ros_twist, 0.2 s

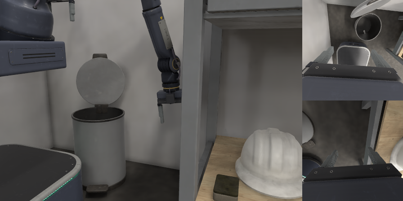R 429 -493 123, 2 -11 -99, 11 -99 11, 88. L 443 40 530, 0 0 -100, 0 -100 0, 110. Camera -491 -743 424, 91 35 -23, 35 -94 0

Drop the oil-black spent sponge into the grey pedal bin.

right_twist: {linear: {x: -0.129, y: -0.204, z: -0.017}, angular: {x: -0.07, y: 0.53, z: -0.14}}
right_gripper: {position: 0.088}
left_twist: {linear: {x: 0.000, y: 0.000, z: 0.000}, angular: {x: 0.00, y: 0.00, z: 0.00}}
left_gripper: {position: 0.110}
